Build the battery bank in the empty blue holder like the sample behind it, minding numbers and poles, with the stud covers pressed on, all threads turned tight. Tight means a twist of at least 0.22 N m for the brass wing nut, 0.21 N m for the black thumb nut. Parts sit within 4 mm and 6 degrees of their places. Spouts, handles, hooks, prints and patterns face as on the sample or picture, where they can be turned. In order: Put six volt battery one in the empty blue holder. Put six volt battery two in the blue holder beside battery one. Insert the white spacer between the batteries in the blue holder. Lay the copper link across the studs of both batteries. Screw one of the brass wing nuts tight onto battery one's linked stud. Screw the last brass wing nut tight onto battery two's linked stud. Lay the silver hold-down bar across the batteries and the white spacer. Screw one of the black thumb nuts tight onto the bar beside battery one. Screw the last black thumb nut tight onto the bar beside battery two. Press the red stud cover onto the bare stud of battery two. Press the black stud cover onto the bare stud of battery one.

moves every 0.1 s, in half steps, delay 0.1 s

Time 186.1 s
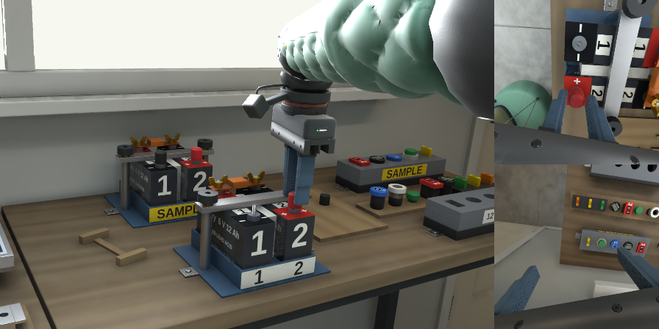C517 R632516577500600500437500422110e754481602 L523569445500600500464500593027e541498321

L503478500
L503480500
hold
L501494499
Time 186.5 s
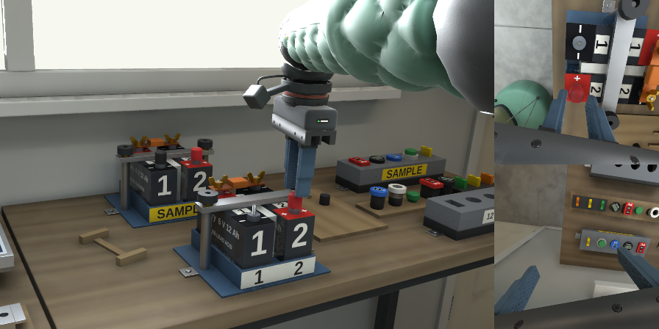C517 R632515577500600500437500422110e754481602 L523565445500600500464500593027e541497320

L501498499500500500473
hold
hold
hold
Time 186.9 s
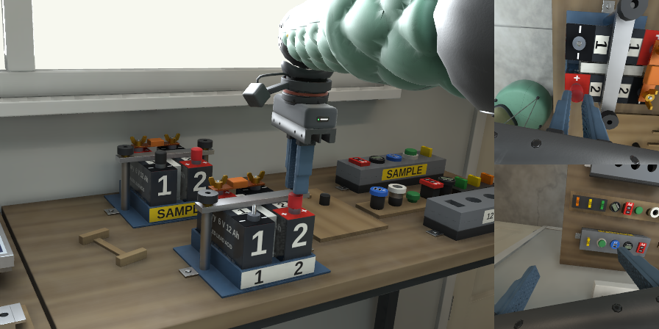C517 R632515577500600500437500422110e754481602 L523565445500600500464500593005e541497320

hold
L503500500
L503504500e494494514
L501510499
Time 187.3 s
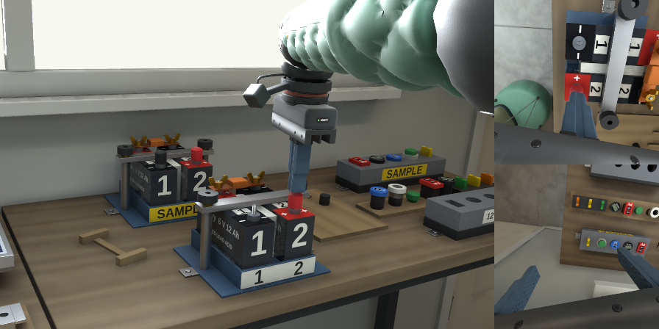C517 R632515577500600500437500422110e754481602 L523566445500600500464500593000e541497320

L501512499
L501518499
L501524499
L501528499
